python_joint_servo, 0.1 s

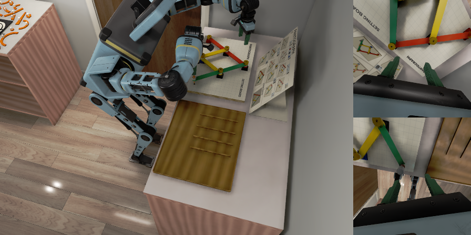R joints 141 18 -87 112 111 -91 70, 381 -19 182, 0 0 -100, 42 -91 0, 65. L joints 129 40 -81 79 -86 105 -108, 591 278 172, 0 0 -100, -54 84 0, 65. Torso joints 348. Base. Camera 652 -1076 1239, -20 56 -80, 96 28 -4
right.servo_j([2.464, 0.317, -1.517, 1.957, 1.943, -1.594, 1.221])
right.gripper.move(0.065)
left.servo_j([2.252, 0.704, -1.419, 1.379, -1.506, 1.827, -1.882])
left.gripper.move(0.065)
torso.move(0.348)
base.move(0.000, 0.000, 0.000)

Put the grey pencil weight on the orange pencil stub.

finish()
